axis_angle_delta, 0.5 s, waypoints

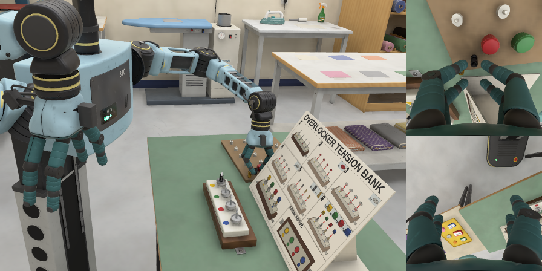R 260 -397 348, 0 0 -100, 0 100 0, 112, tips 19 -66 131, 19 66 131, -19 66 131, -19 -66 131. L 485 251 43, 7 -19 -98, 93 36 0, 20, tips 18 18 131, 19 -18 131, -19 -18 131, -19 18 131. Base. Camera 578 -807 660, -23 87 -44, 96 28 5

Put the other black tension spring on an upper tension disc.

right position: 0.0 0.0 0.0; rotation: 0.74 -0.67 -0.01 0.1
left position: 0.0 0.0 -1.1; rotation: 0.76 -0.64 -0.13 0.1; gripper: 0.8; thumb: 0.0 -0.7 0.0; index: 0.0 0.7 0.0; middle: 0.0 0.7 0.0; ring: 0.0 -0.7 0.0
base: 0.0 0.0 0.0
